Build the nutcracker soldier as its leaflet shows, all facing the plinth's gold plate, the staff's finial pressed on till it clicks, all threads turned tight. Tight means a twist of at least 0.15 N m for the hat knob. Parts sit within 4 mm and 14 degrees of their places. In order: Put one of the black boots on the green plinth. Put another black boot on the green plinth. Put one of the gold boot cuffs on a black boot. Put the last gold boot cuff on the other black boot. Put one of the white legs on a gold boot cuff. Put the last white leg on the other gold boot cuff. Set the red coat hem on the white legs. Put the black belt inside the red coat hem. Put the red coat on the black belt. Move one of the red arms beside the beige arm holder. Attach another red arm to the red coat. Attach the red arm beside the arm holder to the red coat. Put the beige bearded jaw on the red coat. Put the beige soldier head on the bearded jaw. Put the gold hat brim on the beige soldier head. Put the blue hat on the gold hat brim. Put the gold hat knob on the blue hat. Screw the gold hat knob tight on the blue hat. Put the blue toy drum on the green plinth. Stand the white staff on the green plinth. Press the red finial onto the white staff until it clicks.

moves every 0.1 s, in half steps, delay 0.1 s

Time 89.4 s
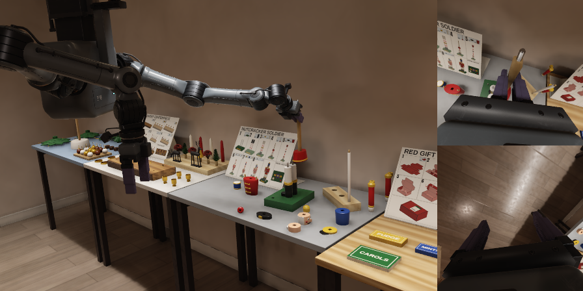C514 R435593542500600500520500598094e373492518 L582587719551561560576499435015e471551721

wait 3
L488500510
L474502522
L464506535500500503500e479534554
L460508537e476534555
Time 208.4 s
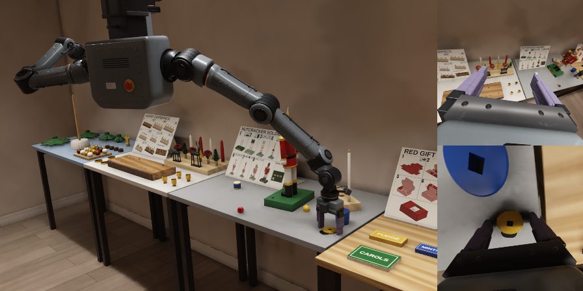C514 R594684643500600500561500421079e538562655 L362524838582548532537500407094e278526753

R499500502500500500500
R500500500500500500460
R500500500500500500460
R500500500500500500490
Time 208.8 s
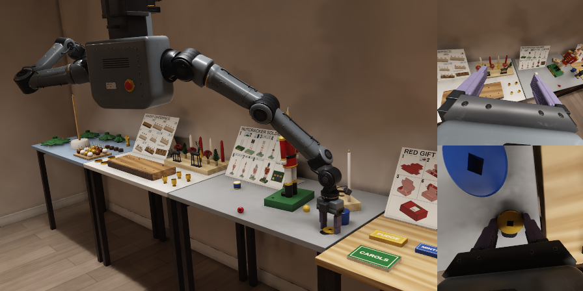C514 R595684642500600500561500421054e538562655 L362524838582548532537500407094e278526753

R500500500500500500490
R500500500500500500490
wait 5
R500482500
R499462502500502500500
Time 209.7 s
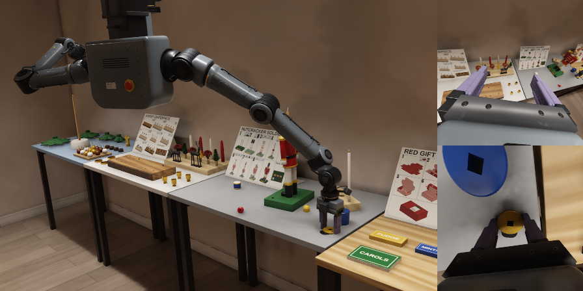C514 R595684642500600500561500421054e538562655 L362524838582548532537500407094e278526753

R497434501501506498500
R489416510503508497500
R485402517506512496500
R480398524509516495500
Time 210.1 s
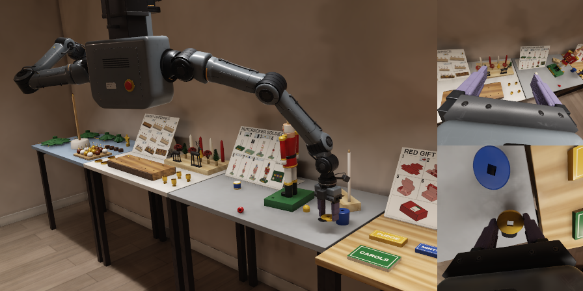C514 R593668644503600501557500418054e543542644 L362524838582548532537500407094e278526753

R477398527508518493500
R475398526508518493500
R476400524508518493500
R478400525508518493500
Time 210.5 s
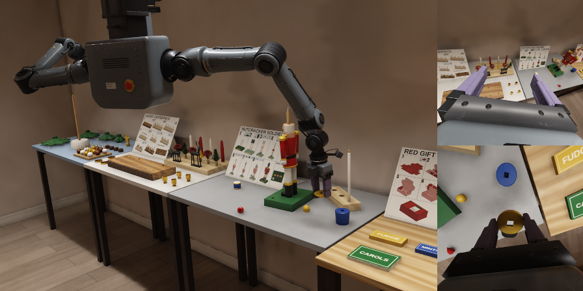C514 R588645649509599506545501411054e542515634 L362524838582548532537500407094e278526753

R478400525507518494500
R478398525507518494500e460416473
R475400526505520494500e453422472
R475400526505520494500
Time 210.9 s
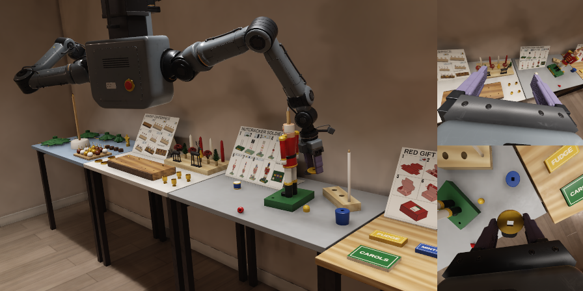C514 R583623655516598509532503405054e535494628 L362524838582548532537500407094e278526753

R476402528505520494500
R478402529503520495500
R478402534503522495500
R476404537503522497500e448458483
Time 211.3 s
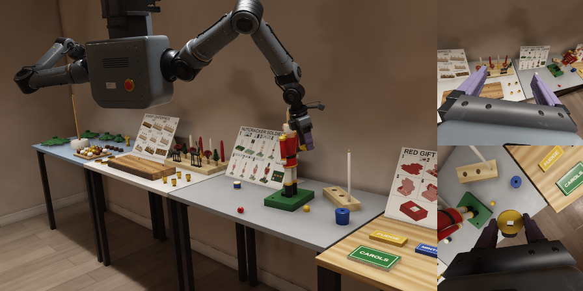C514 R578603660522597509519505402054e524478624 L362524838582548532537500407094e278526753

R474408541503524499500e455468484
R475408544501524498500e466468497
R476414553500526500500e480470510
R476420562500528504500
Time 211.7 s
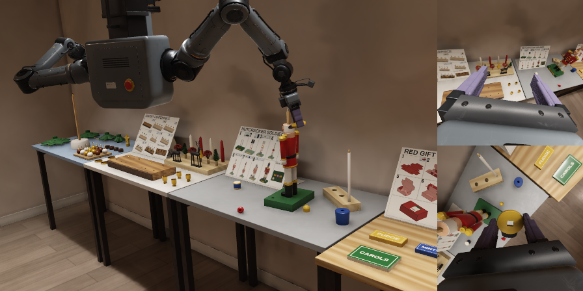C514 R571580671527596506499506400054e513470621 L362524838582548532537500407094e278526753

R475432572500530509500
R477446584499530513500
R481470595500530520500
R484490601503528523500
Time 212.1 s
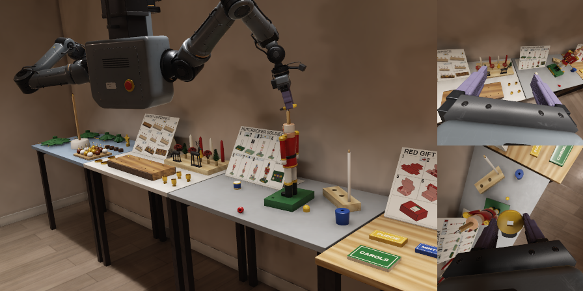C514 R566566687521598500476505403054e516466628 L362524838582548532537500407094e278526753

R489508596503524523500
R493520587503520521500e563524569
R495520564503514517500
R498514539504508511500
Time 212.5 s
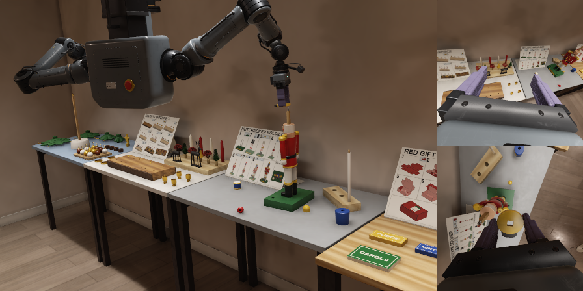C514 R563568707504600499459500409054e531470643 L362524838582548532537500407094e278526753

R500508520504504506500
hold
hold
hold
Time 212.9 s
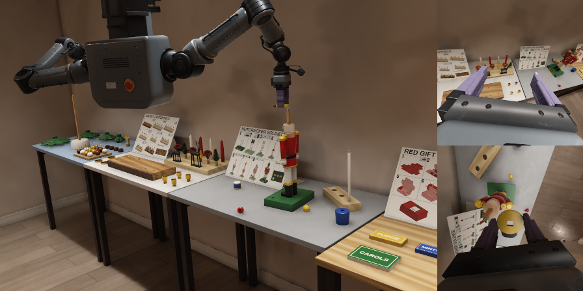C514 R563569711500600500456500410054e535472647 L362524838582548532537500407094e278526753

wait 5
R509500515
R519502531500502500500
R526504545
R529504551500504500500
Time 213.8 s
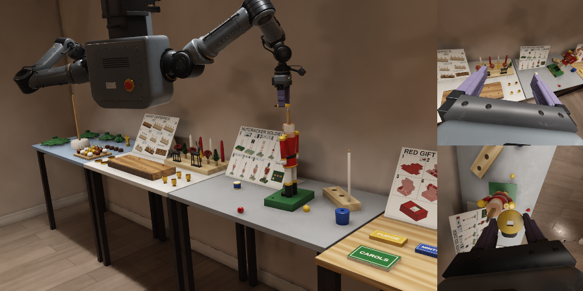C514 R565569714500600500456500410054e536472651 L362524838582548532537500407094e278526753

R527506548
R521508536501502498500
R511514518
R504518506
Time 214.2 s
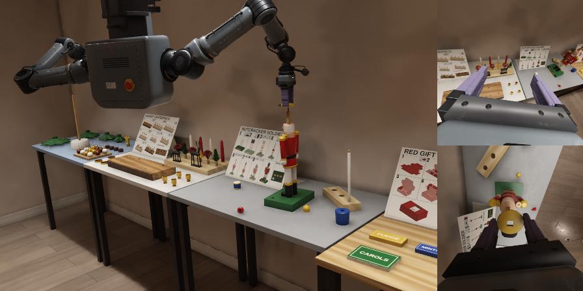C514 R571571724500600500454500411054e539472662 L362524838582548532537500407094e278526753

R500520500
R500520500
R500520500
R500516500
